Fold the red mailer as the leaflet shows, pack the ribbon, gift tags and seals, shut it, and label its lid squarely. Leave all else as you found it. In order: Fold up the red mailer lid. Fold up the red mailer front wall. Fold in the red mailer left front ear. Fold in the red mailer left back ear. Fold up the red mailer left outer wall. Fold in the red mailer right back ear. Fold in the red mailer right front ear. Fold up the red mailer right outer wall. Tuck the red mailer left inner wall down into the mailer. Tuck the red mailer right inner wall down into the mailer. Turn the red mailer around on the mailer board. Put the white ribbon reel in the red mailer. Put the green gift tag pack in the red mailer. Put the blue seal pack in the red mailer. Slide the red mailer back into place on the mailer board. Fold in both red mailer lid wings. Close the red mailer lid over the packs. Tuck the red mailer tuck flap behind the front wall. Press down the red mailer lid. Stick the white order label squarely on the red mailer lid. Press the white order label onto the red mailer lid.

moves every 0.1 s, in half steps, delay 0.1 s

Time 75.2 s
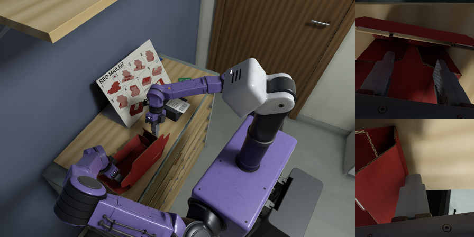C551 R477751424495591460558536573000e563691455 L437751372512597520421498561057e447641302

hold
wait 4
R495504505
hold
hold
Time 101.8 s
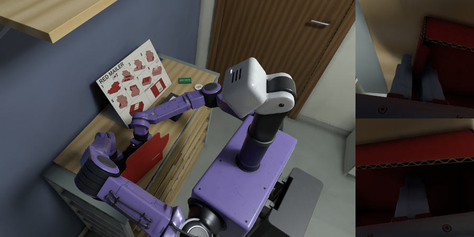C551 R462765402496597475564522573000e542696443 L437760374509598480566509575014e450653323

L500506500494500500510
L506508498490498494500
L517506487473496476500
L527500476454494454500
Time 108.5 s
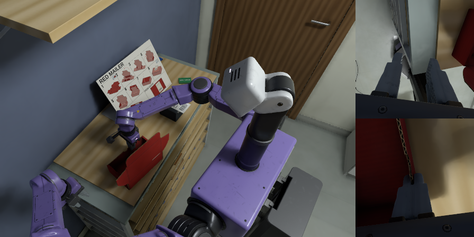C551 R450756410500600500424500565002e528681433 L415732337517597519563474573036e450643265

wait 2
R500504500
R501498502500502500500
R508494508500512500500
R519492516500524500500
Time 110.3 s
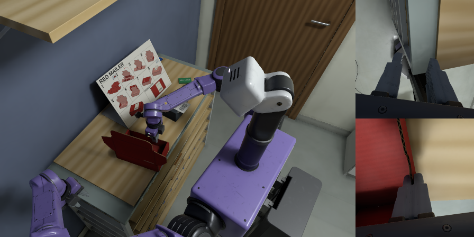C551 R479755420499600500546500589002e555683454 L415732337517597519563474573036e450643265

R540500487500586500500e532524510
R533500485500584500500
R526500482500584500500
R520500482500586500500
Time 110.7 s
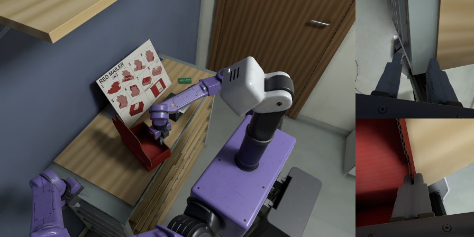C551 R486755418500600500583500555002e560687455 L415732337517597519563474573036e450643265

R512500482500586500500
R504500482500586500500
R496500485500584500500
R490500486501584502500
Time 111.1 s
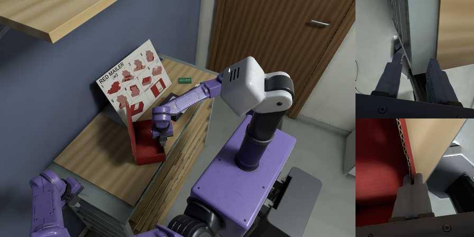C551 R487755415501600500600499507002e560691455 L415732337517597519563474573036e450643265

R487500491501578502500
R486500495501570502500
R487504497500556500500
R487508499500542500500
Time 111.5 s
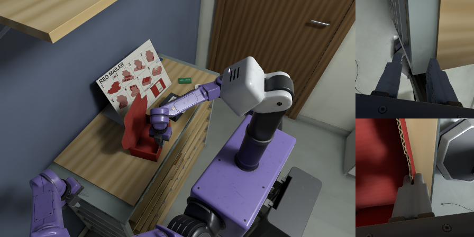C551 R484755414500600500593500464002e558694453 L415732337517597519563474573036e450643265

R492512500500524500500
R496514501500512500530
hold
R501508502500502500500
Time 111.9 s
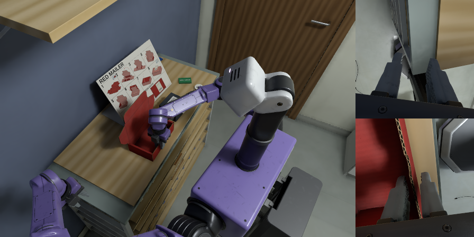C551 R484757414500600500589500454032e558696452 L415732337517597519563474573036e450643265

hold
R500500500
hold
hold
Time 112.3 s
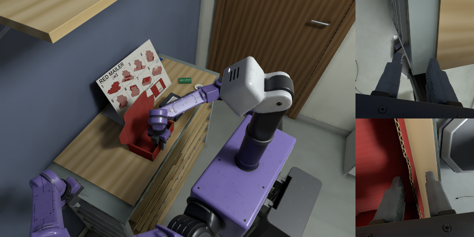C551 R483757414500600500589500454032e558696452 L415732337517597519563474573036e450643265

hold
R506456515
R515418533502500499500
R531402566504502499500e543450530
R547424595507504496500
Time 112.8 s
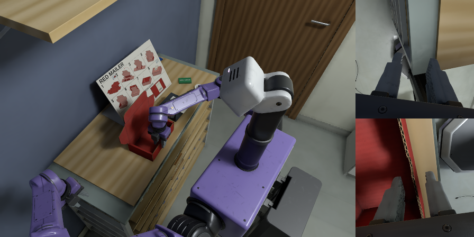C551 R485749417500600501589500454032e561690455 L415732337517597519563474573036e450643265

R559454619509506494500
R563474632511506493500
R564488634510506491500
R564492634511506493500
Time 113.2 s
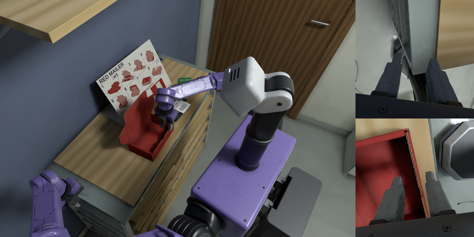C551 R493741434502600505587500451032e571685459 L415732337517597519563474573036e450643265

R564494634509506494500
R566498635509506494500
R564498636509506494500
R566500635511506493500
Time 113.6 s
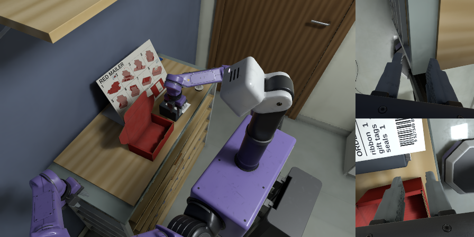C551 R504740457506599510586499448032e584681461 L415732337517597519563474573036e450643265

R564500634511506495500
R564500634511506493540e541494497
R564504634511506493540e530504496
R564510634511506493525e522502498
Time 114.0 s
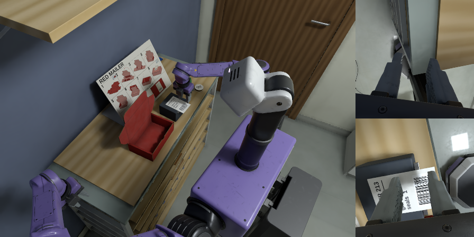C551 R517740483511598515583499445068e594679460 L415732337517597519563474573036e450644264

R563520632511506495500e514504498 Le500498500
R561530631511506495500 L500500500
R560538629511506495500
R557550623511506495500
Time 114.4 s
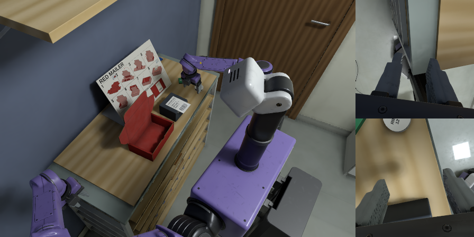C551 R528744506515597520581499442078e595680460 L415731337517597519563474573036e450643265

R546558601509504495500
R535560575507502496500
R520546542
hold
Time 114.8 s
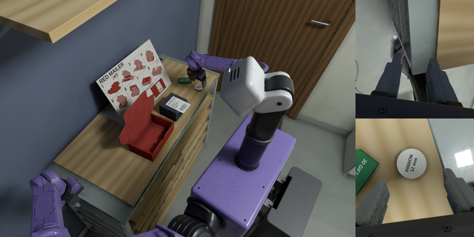C551 R536753523519595524580499440078e591683460 L415732337517597519563474573036e450643265

hold
hold
hold
hold
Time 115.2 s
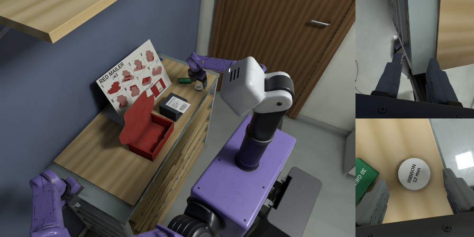C551 R537755524519595525580500440078e591683460 L415732337517597519563474573036e450643265

hold
R502524506
R506548513
R508560514
R510550514500500500472
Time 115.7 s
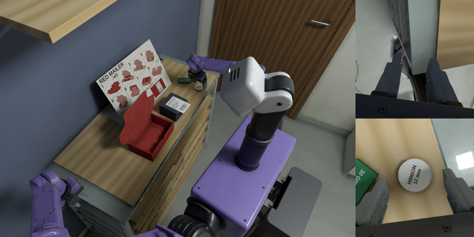C551 R537760525519595525580500440078e589686460 L415732337517597519563474573036e450643265

R506530509
hold
hold
hold
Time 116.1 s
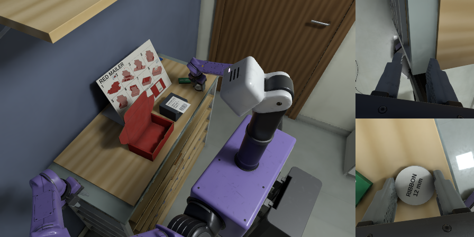C551 R538765526519595525580500440053e588687460 L415732337517597519563474573036e450643265

R500502500500500500497
R500502500500500500497
R500492500500500500497
R500480500
R501456502
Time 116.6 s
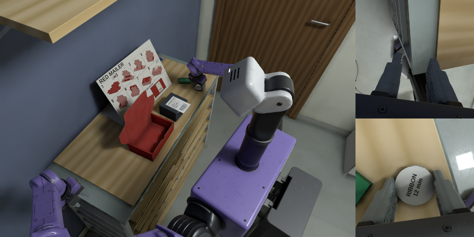C551 R538764526519595525580500440053e588687460 L415732337517597519563474573036e450643265

R500440500
R500450500
R499472498
hold
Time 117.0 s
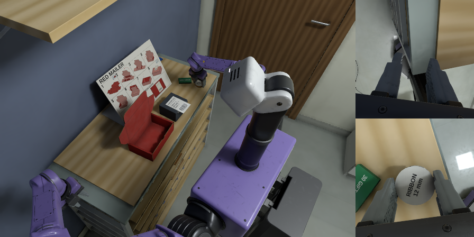C551 R538756526519595525580500440053e590683460 L415732337517597519563474573036e450643265

hold
hold
R475480461500498500500
R449462421500496500500
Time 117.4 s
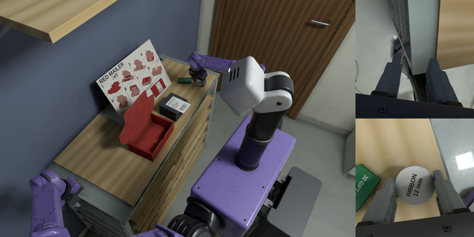C551 R538755526519595525580500440053e590683460 L415732338517597519563474573036e450643265

R425446386500494500500e511482501
R423444378500492500500e502488501
R421444378500492500500
R424444380500492500500
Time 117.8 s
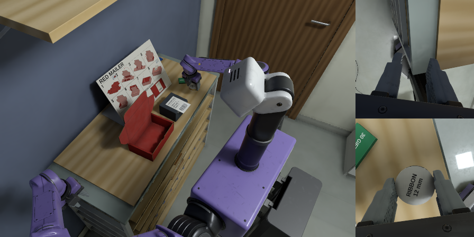C551 R525746506517595526583500444053e592680460 L415732337517597519563474573036e450644265

R421446378500494500500
R421450377498494501500
R418466373498492499500
R417484371498492499500
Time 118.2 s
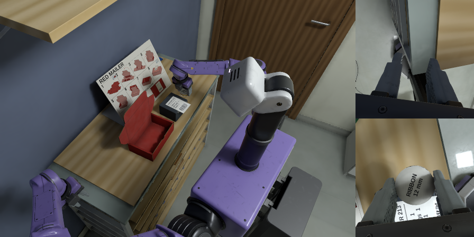C551 R511738485516595527585501447053e585677461 L415732337517597519563474573036e450644265

R417502371499492498500
R418512373500494500500e418512489
R418518373500492500500e410518483
R420520373498492501500e406524476
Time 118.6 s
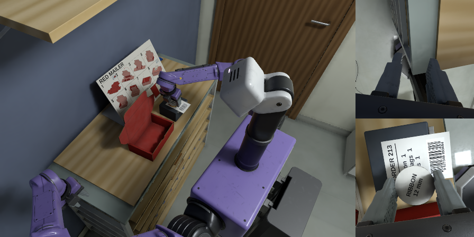C551 R498738466516595527587500450053e575678460 L415732337517597519563474573036e450643265

R420526373498492501500e402522469
R425534384500492500500
R448550417
R472560458
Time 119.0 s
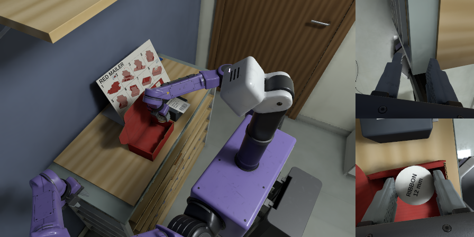C551 R483744444515595528589499455053e555682454 L415732337517597519563474573036e450643265

R492570488499500502500
R500572500499500502500
R503570503
R502564506
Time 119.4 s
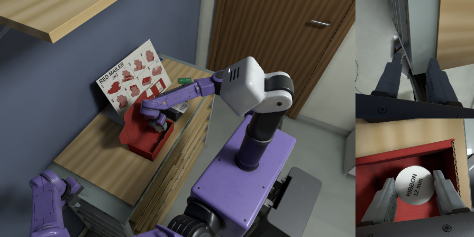C551 R482756442514595528589500455053e553689452 L415731338517597519563474573036e450643265

R501550504
R501534502
R501520502
R502510501
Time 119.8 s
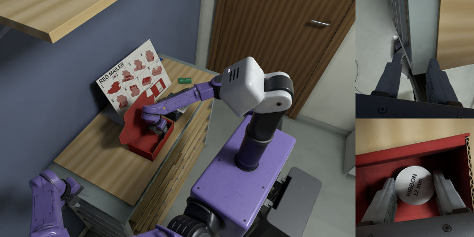C551 R482763443514595528589500455053e553692451 L415732337517597519563474573036e450643265

hold
R500502500500500500509
hold
hold
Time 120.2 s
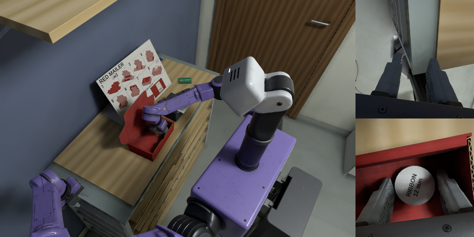C551 R483764443514595528589500455062e553693451 L415732337517597519563474573036e450643265

hold
R499476498 L517458493
R498452494 L534414487
R498430492 L549380482
R500424492 L556374478e557462449
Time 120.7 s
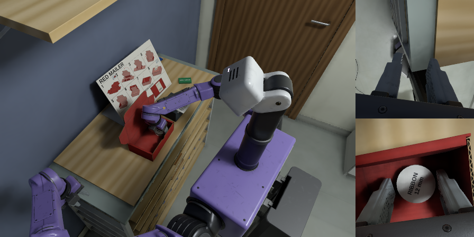C551 R482760442514595528589500455062e553690452 L418723336517597520563474573036e455640259

R500410494 L562386477500500500500
R499396498500500500474 L568400475e540512435
R499388502 L576424473e515580417
R502396508 L579448470e494628419
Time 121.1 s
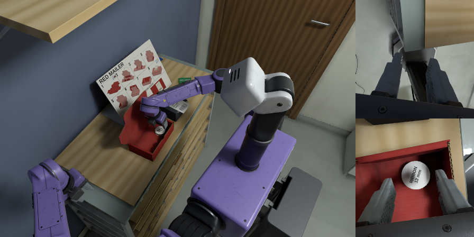C551 R482744442514595528589500455036e553681453 L429704332516597520563474573036e462641248

R504424507 L559472473e491614444
R504458505 L533488483
hold
hold
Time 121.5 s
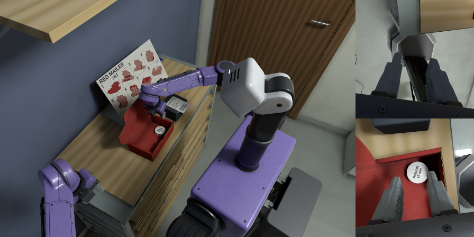C551 R483732442514595528589500455036e554676454 L438699328516597520563474573036e461655241

hold
hold
B500500498
B500500492
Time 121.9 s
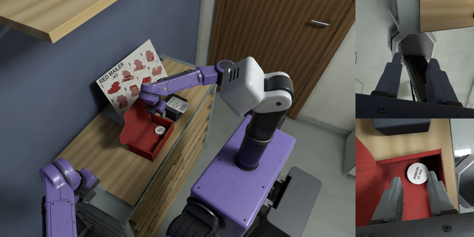C551 R483732443514595528589500455036e554675454 L438699328517597520563474573036e461655241

B500500484
B500500475
L502498506 B500500468
R503500503 B500500461
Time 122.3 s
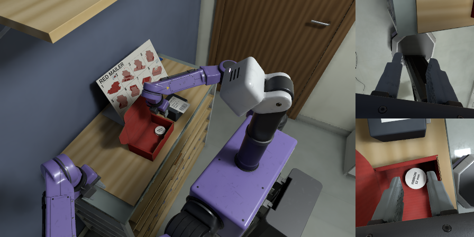C551 R487732445515595527588500452036e559675454 L438699333518597519566474571036e458656244

B500500455
R502500501 B500500448
B500500442
B499500436
